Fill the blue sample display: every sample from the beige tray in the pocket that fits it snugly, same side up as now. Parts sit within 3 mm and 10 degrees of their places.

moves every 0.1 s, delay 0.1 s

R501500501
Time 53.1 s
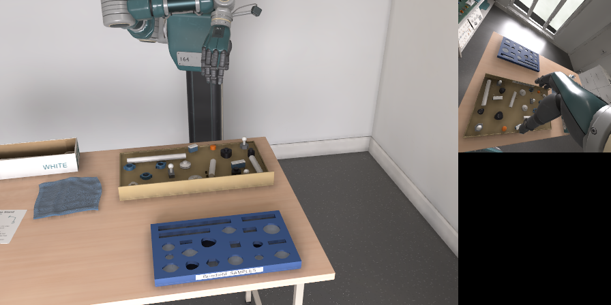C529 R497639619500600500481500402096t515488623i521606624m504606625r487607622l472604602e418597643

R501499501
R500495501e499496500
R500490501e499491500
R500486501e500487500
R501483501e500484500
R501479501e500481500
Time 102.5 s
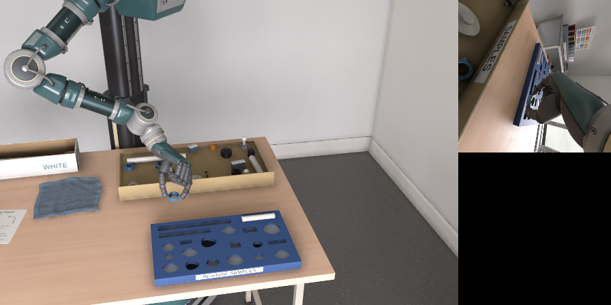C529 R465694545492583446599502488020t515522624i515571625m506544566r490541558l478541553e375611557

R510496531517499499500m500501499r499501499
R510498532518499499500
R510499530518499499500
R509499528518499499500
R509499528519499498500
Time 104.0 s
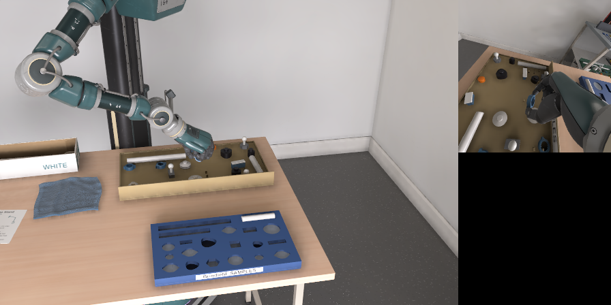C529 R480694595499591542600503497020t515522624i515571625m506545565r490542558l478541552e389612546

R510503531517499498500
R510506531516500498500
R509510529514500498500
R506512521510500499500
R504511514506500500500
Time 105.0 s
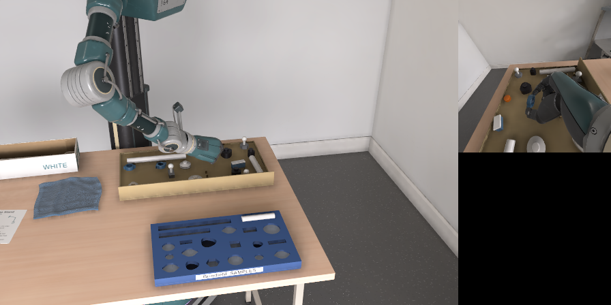C529 R486704613502571570600500497020t515522624i515571625m506545565r490542558l478541552e422613537

hold
hold
R500500502
hold
hold
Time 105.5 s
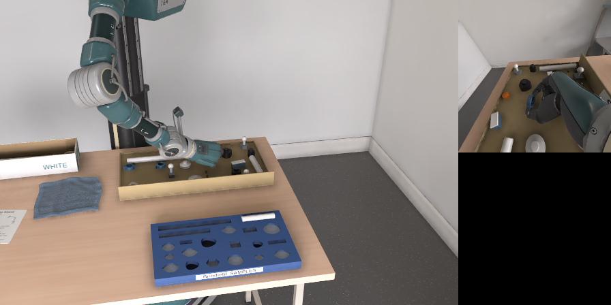C529 R485707613501571570600500498020t515522624i515571625m506545565r490542558l478541552e423614537

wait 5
R499500502
hold
hold
hold
R499501502
R499502502501499500500
R499503502
hold
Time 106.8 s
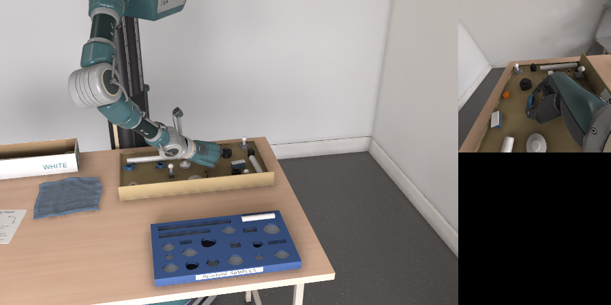C529 R485707614501571571600500499020t515522624i515571625m506545565r490542558l478541552e425614537

R499501502
Rt502508499r500501499
hold
hold
Rt500504499i500496499
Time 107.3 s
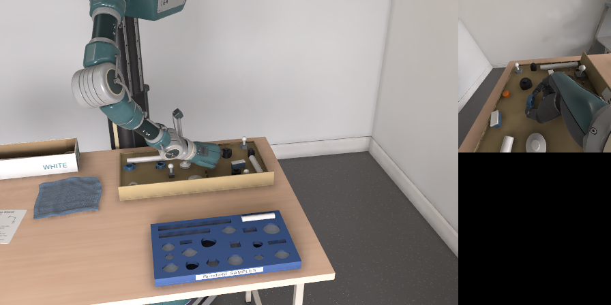C529 R485708614501571571600500499020t516522625i515571625m506545565r490542557l478541552e425614537

Rt499500500i500499500r500499500
Rt499499500i500501500
Rt499499500i500502500
Rt499498500i500502500
Rt500497500i500503500
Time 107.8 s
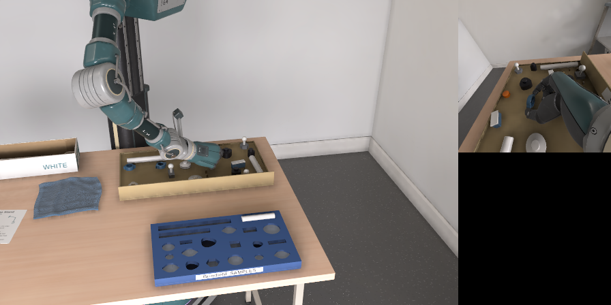C529 R485708614501571571600500499023t515520625i515573625m506545565r490541557l478541552e425614537

Rt500496500i500504500m500499504r500500502l500499502
Rm500500506r500498503l500499504
Rm500500506r500499506l500499503
Rm500500505
Rl501500502
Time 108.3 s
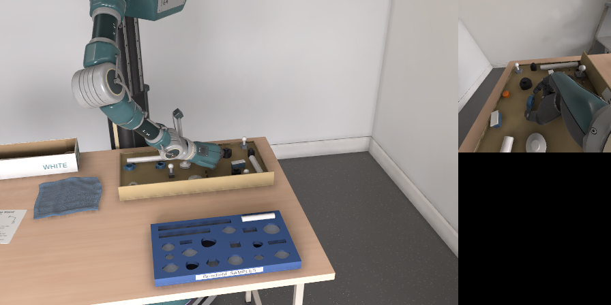C529 R485708614501571571600500499029t515516625i515577625m506544571r490540562l478540556e425614537

Rm500499502r500500502
Rm500500501r500500502
Rm500500501r500500502l500500502
hold
R500498501
R500494501
R500488501l501499501
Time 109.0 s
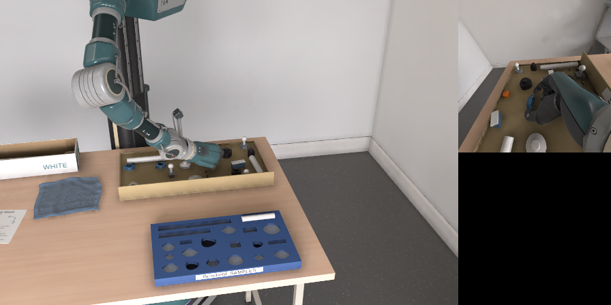C529 R485707614501571571600500499029t515516625i515577625m506544574r490540566l478540559e424614537

R499484501
R499483502
R500485502
R500489502
hold
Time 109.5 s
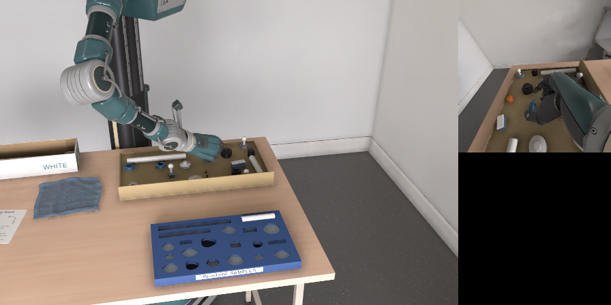C529 R485700614501571571600500499029t515516625i515577625m506544574r490540566l479539560e418611536

hold
hold
hold
hold
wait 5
R500488502
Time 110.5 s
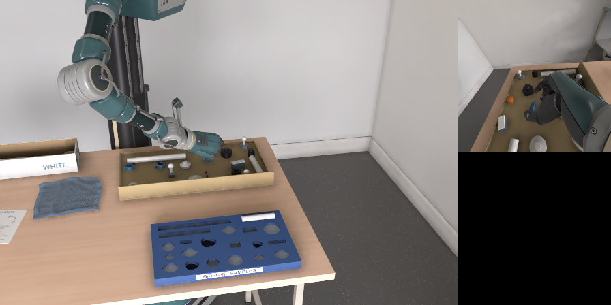C529 R485699614501571571600500499029t515516625i515577625m506544574r490540566l479539560e418611536

R500477504
R501480509499499499500
R501491509497499499500e460519527
R499498501495501500500e459519531
R497500497494501501500
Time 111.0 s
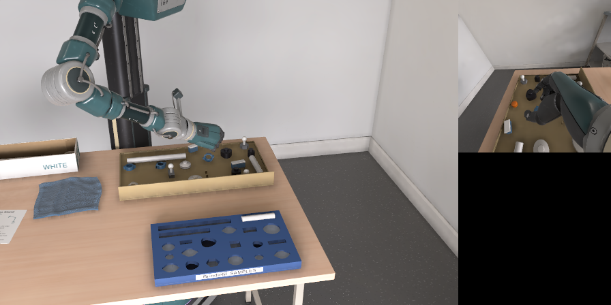C529 R485692616500572569600500500029t515516625i515577625m506544574r490540566l479539560e404615542

R498499499494501500500
R501498501494501500500
R500498503495500500500
R500499503495500500500
R500499504492500500500
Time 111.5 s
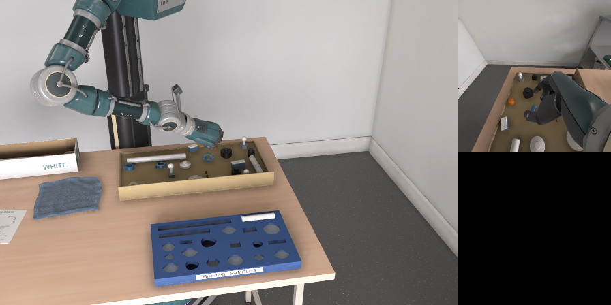C529 R484692615501579561600500499029t515516625i515577625m506544574r490540566l479539560e392621552

R499499506485500501500
R499498507479500501500
R499498506477500501500
R499499506476500501500
R500500506476501501500
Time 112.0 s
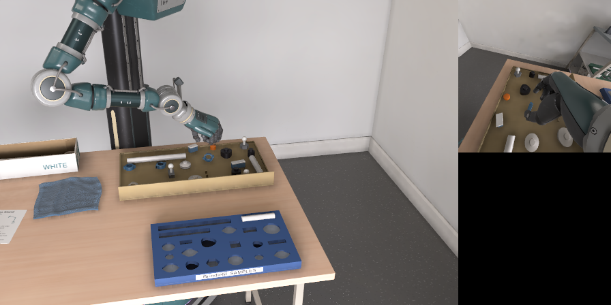C529 R484692615500594533600501498029t515516625i515577625m506544574r490540566l479539560e385630571

R500501506476501501500
R500501506476500501500e499513537
R500502506476499501500e501511535
R501502506476500501500e502509535
R500503506476500501500
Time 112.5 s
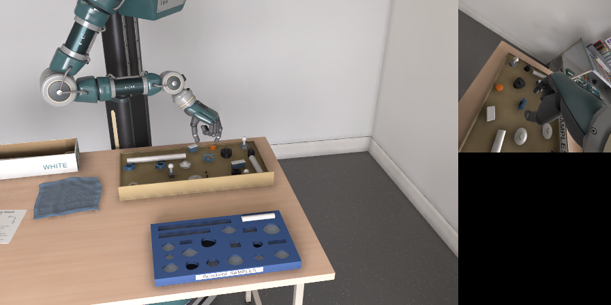C529 R484693616499599490600501497029t515516625i515577625m506544574r490540566l479539560e384636592

R501503506476500501500
R501504505476500501500
R500504504476500501500
R500504504476499501500
R501505504476499501500
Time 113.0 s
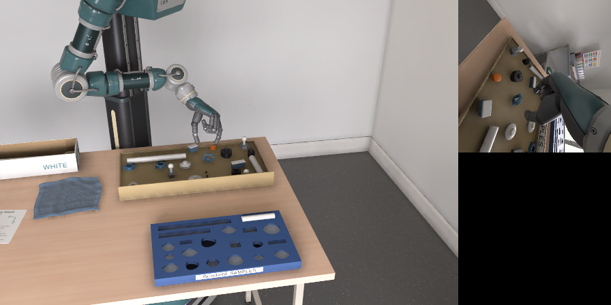C529 R483694617497585448600501496029t515516625i515577625m506544574r490540566l479539560e387639608

R502509503480500500500
R501515502489500500500
R501516500
R501510499
hold
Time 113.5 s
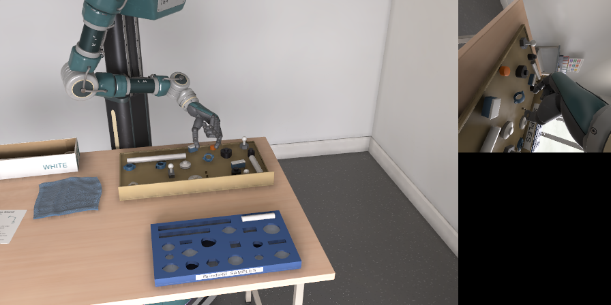C529 R483699617498571430600500497029t515516625i515577625m506544574r490540566l479539560e391641612

hold
R500500501
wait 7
R502501500
hold
hold
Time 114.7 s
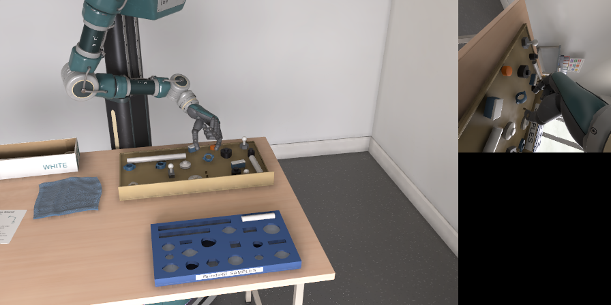C529 R484700617497571430600500497029t515516625i515577625m506544574r490540566l479539560e391641612

hold
R502505501
R503511501500501500500
R503513501
R502513501
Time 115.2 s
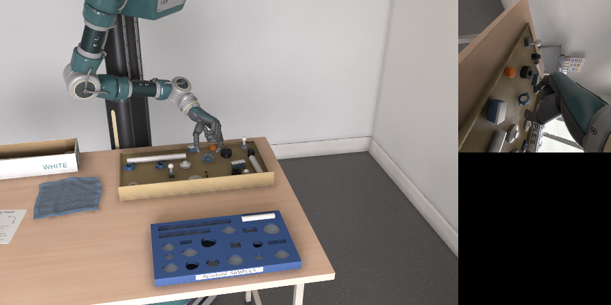C529 R484703617497571430600500496029t515516625i515577625m506544574r490540566l479539560e393642612

R501511500
R500509500
R500506501
R500504501
hold
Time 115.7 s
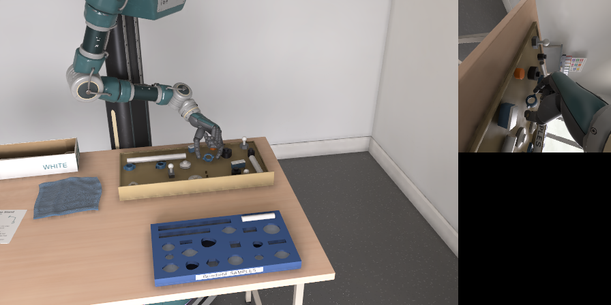C529 R484708617497571430600500496029t515516625i515577625m506544574r490540566l479539560e394642612

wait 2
Rt500506500i500495500
hold
Ri500495500
Rt500505500i500495500
Rt500505500i500495500
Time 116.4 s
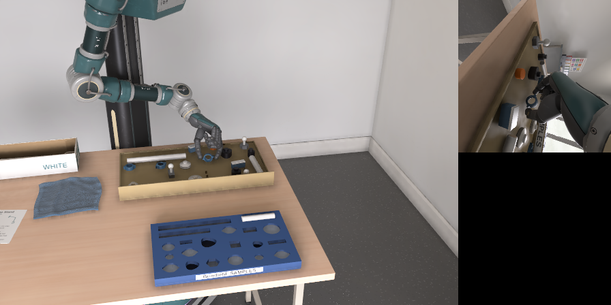C529 R484708617497571430600500496021t515522625i515572625m506544574r490540566l479539560e394642612

Rt500505500i500495500
Rt500505500i500495500
Rt500501500i500499500
Rt500505499i500495499m500500499r500500499l500500499
Rt500508498i501493498m500500497r500500497l500500497
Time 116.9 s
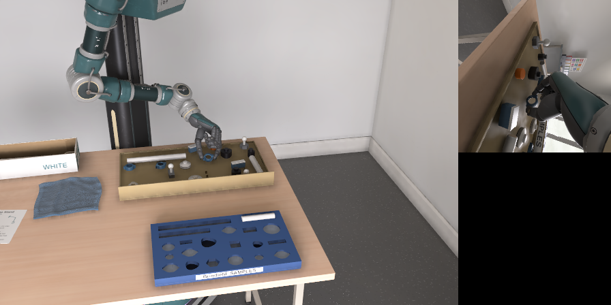C529 R484708617497571430600500496015t515526625i515568626m507544574r490540566l479539560e394642612

R501494501l501500497e499501496
R501483501t500509498i501492498m500500497r500500497
R501477500503500500500t501508498m500500497r500500497l501501497
R500479499509500500500m500500497
R500484498513500499500m500500497r500500497l500500498
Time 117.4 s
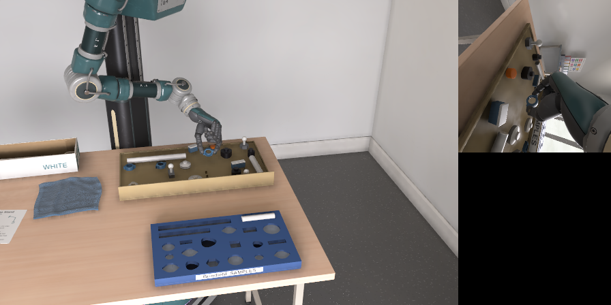C529 R484702617497573432600500496013t515527625i515567625m507544570r490540562l479539556e392642611

R501488498516500499500m500500497r500501497l500501498
R501491497518500500500
R501492497518499500500m500500497
R502493496518499499500
R502495495518500499500m500501499r500501499l500501499
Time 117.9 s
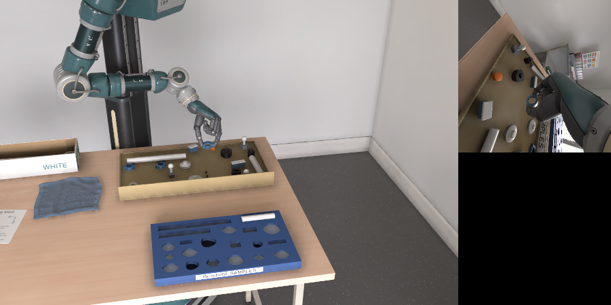C529 R484696616498591459600501497013t515527624i515567625m507544565r490541559l479541553e386639602

R502498495518500499500
R501502495518500499500
R501504495519500499500
R501505496519500500500
R501505497518500500500
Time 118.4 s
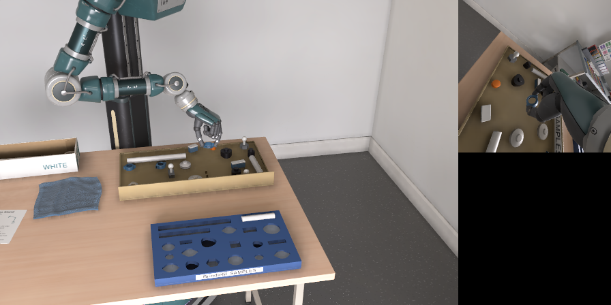C529 R485696614499600492600500497014t515527624i515567625m507545565r490541558l478542552e385636587

R501505497518500499500
R500505497519500499500
R500506497519500499500
R500506498518500499500
R501506498518499499500
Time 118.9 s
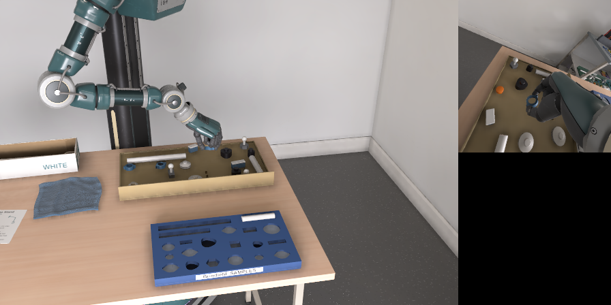C529 R485699614500597523600500497014t515527624i515567625m507545565r490541558l478542552e386632575

R501507498519499499500
R500508498519500500500
R500507499517500500500
R500506499514500499500
R501505502513499499500
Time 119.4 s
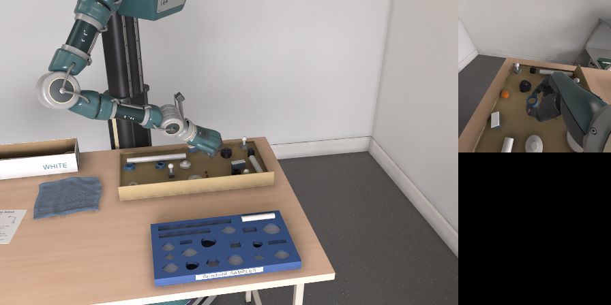C529 R485702614501583556600500499014t515527624i515567625m507545565r490541558l478542552e397624554

R500508500511500500500
R500514496506502501500
R499516496
R499508502501500500500
R499502503
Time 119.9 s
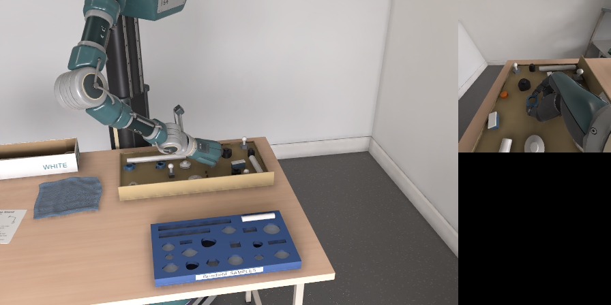C529 R486708613502575566600500498014t515527624i515567625m507545565r490541558l478542552e416618540

hold
hold
hold
hold
R499499503
R499498504
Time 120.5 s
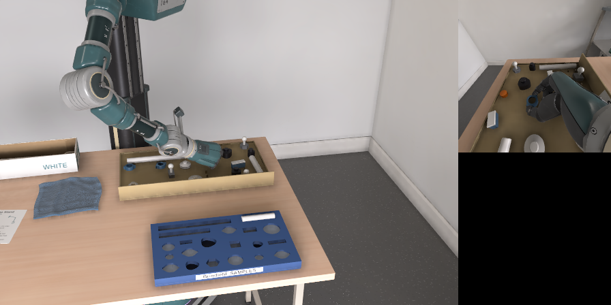C529 R485708613502575566600500498014t515527624i515567625m507545565r490541558l478542552e417617540

hold
hold
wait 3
Rt499508498r499501499
hold
hold
